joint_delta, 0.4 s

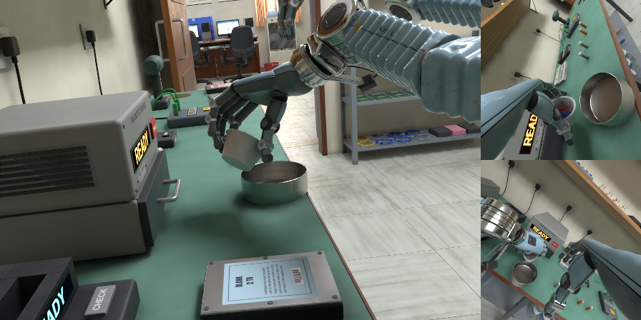R joints 66 86 -8 131 80 -97 58, 481 -228 275, 0 0 -100, 100 0 0, 108, tips 16 23 126, 25 155 127, 7 155 127, -11 156 122, -28 156 103. L joints 86 29 -59 92 38 -67 20, 649 -123 102, 35 29 -89, -64 77 0, 76, tips 16 -39 128, 25 -133 128, 6 -132 127, -11 -128 122, -28 -130 106. Torso joints 280. Camera 675 565 307, -2 -95 -31, -99 6 -11

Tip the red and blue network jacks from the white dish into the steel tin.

L513473432542360440527486t500498500i500503500m500501500r500500500l500500500
